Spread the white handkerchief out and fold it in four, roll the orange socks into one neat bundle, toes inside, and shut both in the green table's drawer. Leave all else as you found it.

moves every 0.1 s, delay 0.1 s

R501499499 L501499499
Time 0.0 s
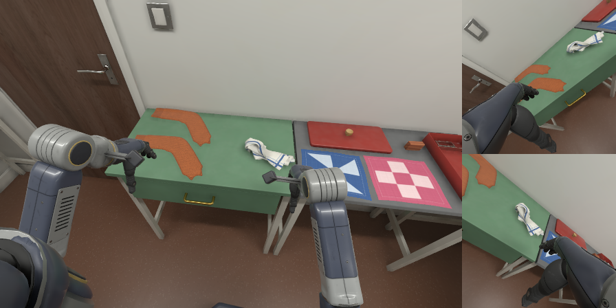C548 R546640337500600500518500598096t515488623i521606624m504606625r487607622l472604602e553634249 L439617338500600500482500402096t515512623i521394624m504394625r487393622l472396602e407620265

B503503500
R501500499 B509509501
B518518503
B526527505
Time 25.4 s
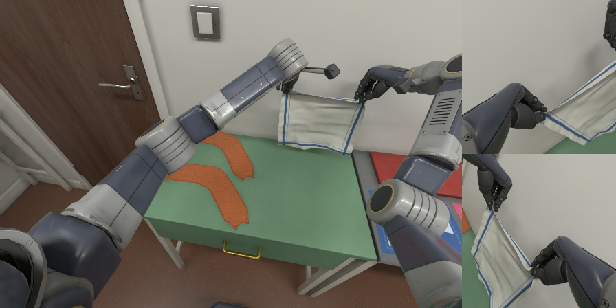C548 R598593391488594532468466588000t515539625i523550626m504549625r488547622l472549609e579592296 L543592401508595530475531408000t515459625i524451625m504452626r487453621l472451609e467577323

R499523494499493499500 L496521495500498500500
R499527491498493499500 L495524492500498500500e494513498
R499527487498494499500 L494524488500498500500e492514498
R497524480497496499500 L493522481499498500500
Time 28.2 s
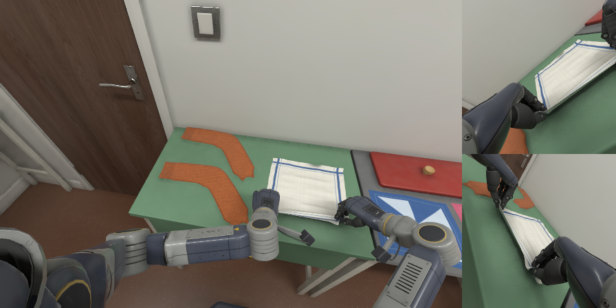C548 R586659325488597523455474586000t515539624i523551626m504549626r488547622l472549609e555636240 L530658332507596527477528407000t515459625i525451625m504452626r487453621l472451609e442626288

L498500499500500500500
hold
hold
R501499498t501518493i497488495m500496497 L498499498t502482493i495511496m501506497r500499500
Rt501509496i498497498m500503499r499508501l498507501 Lt501492496i497504498m500497499r499492502l498493501e499499502
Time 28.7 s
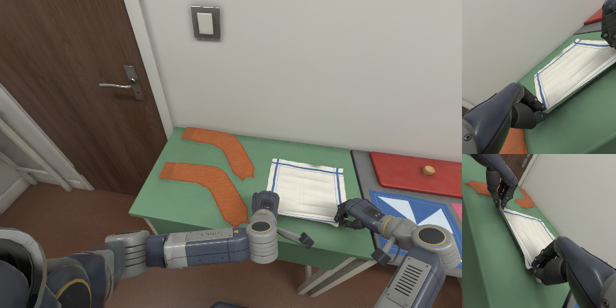C548 R585659324488597523455474586000t515539624i523551626m504549626r488547622l472549609e555636239 L530659331506596527477528407000t515459625i524451625m504452626r487453621l472451609e442627288

R502499497t500491500i500516502m500512500r499519501l497518502 L498500497t501510500i499488501m500485501r499482502l498481502
R503499496t500478500i500522500m500522500r499527500l500528500 L497499496t501523500i500476501m500474501r500471502l500474500
R502499495t500474501i499520499r500519500 L498499495t501525500i499475500m500478500r500480499
R501499495t500483500i499514498m500515500r501509499 L499499494t500518500i498483499m500487499r501490498l502490499
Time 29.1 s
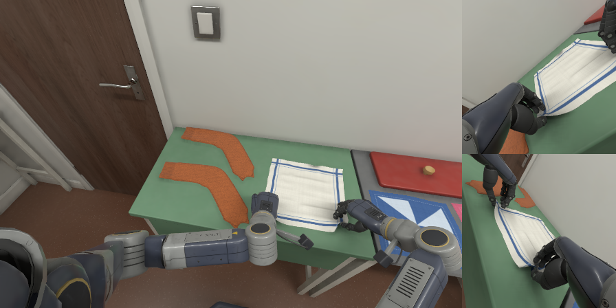C548 R587659323488597523456474586023t515528624i522567627m504564625r486568623l470570611e555636239 L529659330506596527477528407022t515472625i522436627m504434627r487431624l471430611e441626288

R501497495t500493500m500509500r501506499l501505499 L499498494i499492499m500493499r501495498l501494499
R501496495t500496500i500503500 L498496495
R501490496t500499500 L498490495t500503500
R502485495 L499485494t500500499r500499500
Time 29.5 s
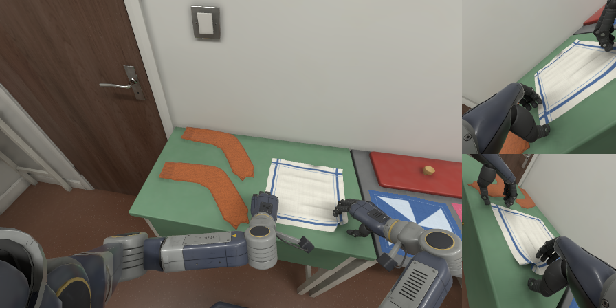C548 R587658321488597523455474586046t515516624i521577625m504576625r487576622l472579609e555636238 L529658328506596527477528407046t515484625i521423626m504423626r488423621l472422609e441627287

R502483495t500501500 L499483494t500499500
R501483496 L498482495
R501486497 L498486497e502497506
R500491497 L499491498
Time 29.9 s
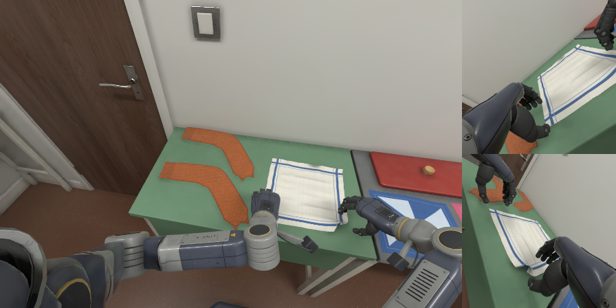C548 R588651319488597523455474586045t515517624i521577625m504577625r487577622l472579609e556636240 L528651326506596527478528407046t515484624i521423626m504423626r488423621l472421609e442627287

R500495498
hold
hold
L499499499
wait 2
R499499500
